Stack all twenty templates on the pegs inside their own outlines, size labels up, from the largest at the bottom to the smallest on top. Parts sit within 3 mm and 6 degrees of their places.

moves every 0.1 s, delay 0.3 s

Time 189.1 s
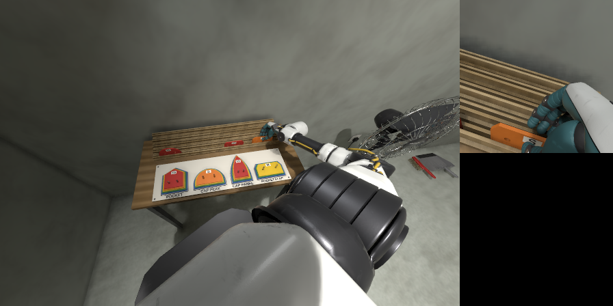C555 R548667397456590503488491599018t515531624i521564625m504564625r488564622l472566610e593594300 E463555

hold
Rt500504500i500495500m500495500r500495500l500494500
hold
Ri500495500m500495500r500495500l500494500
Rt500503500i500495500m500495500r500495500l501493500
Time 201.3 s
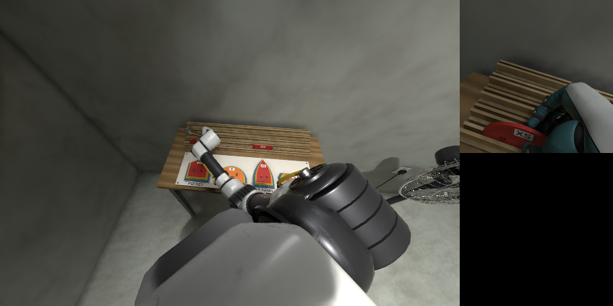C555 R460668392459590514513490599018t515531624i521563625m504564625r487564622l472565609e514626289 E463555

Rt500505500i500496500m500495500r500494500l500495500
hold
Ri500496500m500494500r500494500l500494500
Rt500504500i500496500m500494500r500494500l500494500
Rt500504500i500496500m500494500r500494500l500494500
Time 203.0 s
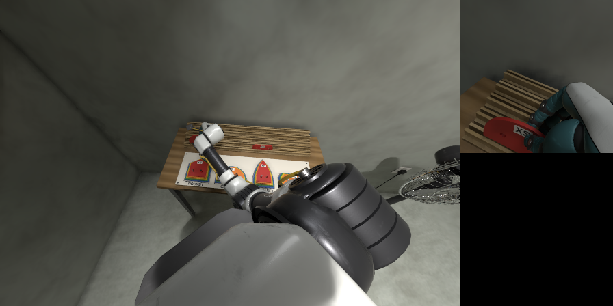C555 R462658390458591505501495600000t517541624i522555625m505553626r488551621l473550609e518626292 E463555

R525496476478499502500
R528497474479499502500
R530498473479500502500
R531499472478500502500
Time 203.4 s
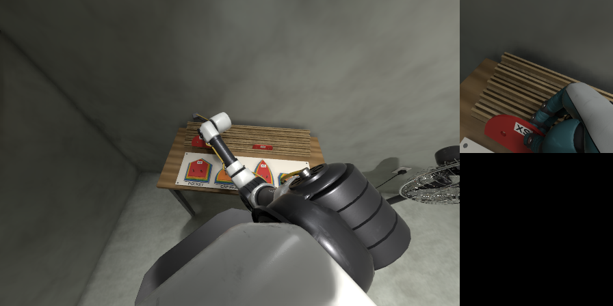C555 R470655382456587480501523597000t518541623i521556626m506552626r488550620l473549609e527625297 E463555

R532500472478500502500t502538478i498473486r500499500
R532500472478500502500
R532501473478500502500
R532502473479500502500m499485491r501497499
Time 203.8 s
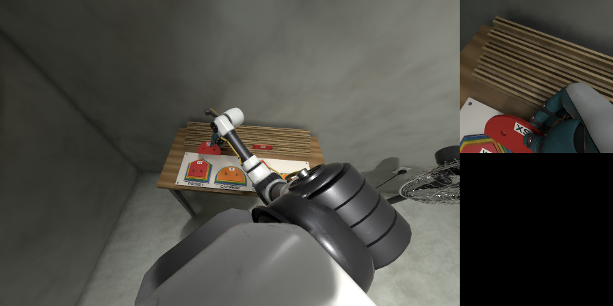C555 R480655372453578459500546589000t518541623i521556626m506552626r488550620l473549609e539624299 E463555

R531503474479500502500
R530504475479500502500
R527505478479500502500
R524507481480500502500
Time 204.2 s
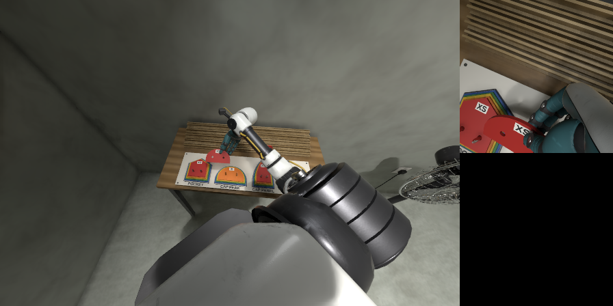C555 R494655359452559436498573569000t517541624i522556626m505552626r488550621l473549609e561617302 E463555

R518510485484500502500t501538478i497472485m501486492r500498499
R513513489488500502500
R507515493492500501500
R503515496
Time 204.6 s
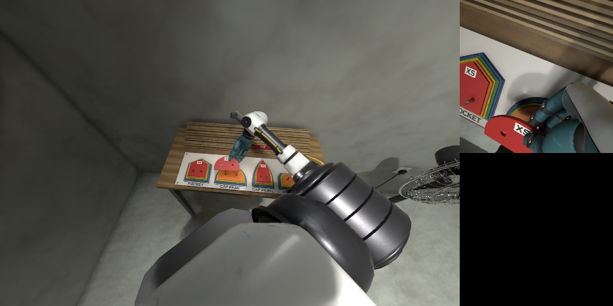C555 R504657350450538422495589546000t517541624i522556626m504552626r488550621l473549609e569612304 E463555

R500509498
hold
R499499500
hold
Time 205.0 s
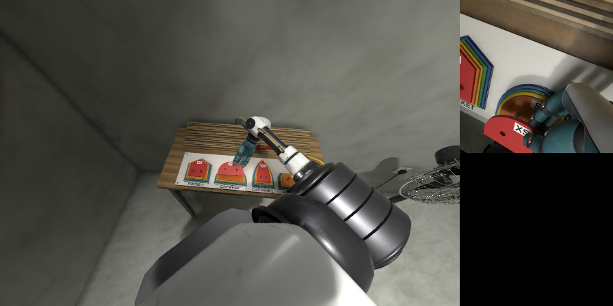C555 R507663347450529419493593537000t518541624i522555626m507552626r488550621l473549609e567614303 E463555

hold
R500499499504500501500t500538478m499485492
R500500498507501502500
R501501497509501503500
R501501497509501503500t500538478m503487493
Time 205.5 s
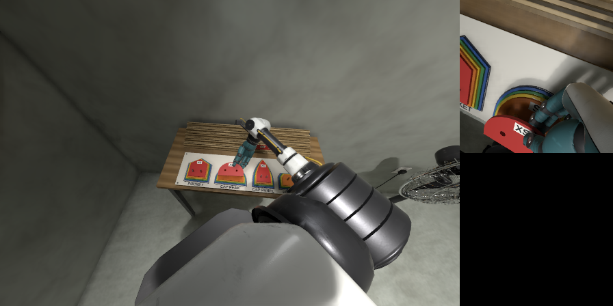C555 R507663348450530419493592538000t518541624i522555626m507552626r488550621l473549609e567614303 E463555

R500503498506500502500
R500505499502500501500
R499507500
R499507500501500500500t499537478m501486492
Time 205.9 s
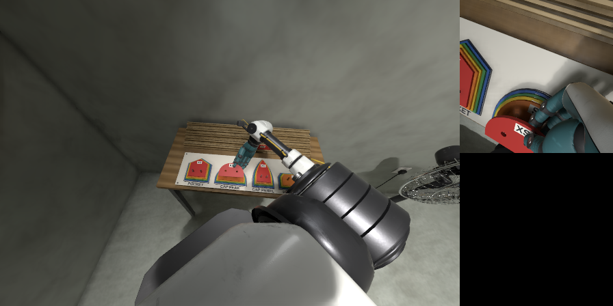C555 R507665347448537423491587549000t517541624i521555626m503551626r488550621l473549609e573612300 E463555

R499506499506500499500
R499504497510500499500
R499501498509500499500
hold
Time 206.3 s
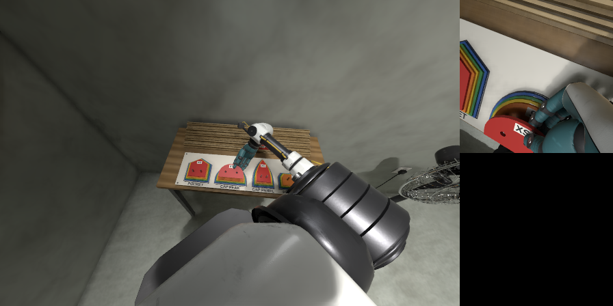C555 R507667347448538424490586550000t517541624i521555626m504552626r488550621l473549609e571614299 E463555

R499499499
hold
hold
Rt498520491i499485493m501493496r500499500
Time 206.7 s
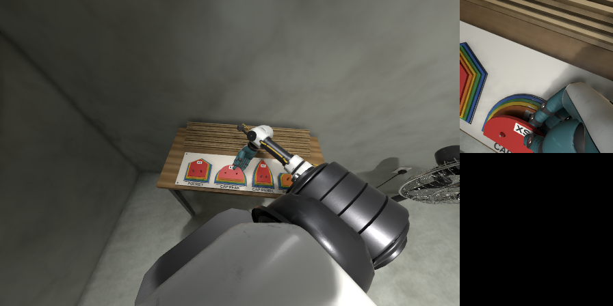C555 R507669347448546428491581558000t517541624i521555626m504552626r488550621l473549609e574614297 E463555

Rt500501500i500499500m500499500r500501500
Rt500498500i500502500m500502500r500502500l500502500
R499499499t499496500i500504500m500504500r500505500l500504500
Rt499491499i500509499m500514500r500508500l500513500
R499499499t498490500i499509499m500512499r500509500l500513500
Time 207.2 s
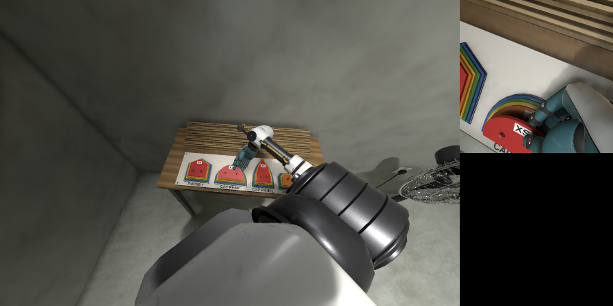C555 R507669347448546428491581558001t518539624i522557626m504553627r488551621l473550609e574614296 E463555

Rt498494500i499505499m500509499r500506500
Ri499500500m500508501r500508501l500506500
R501500509i500498500m500508502r499508502
R503498525502500499500m500509503r499508502
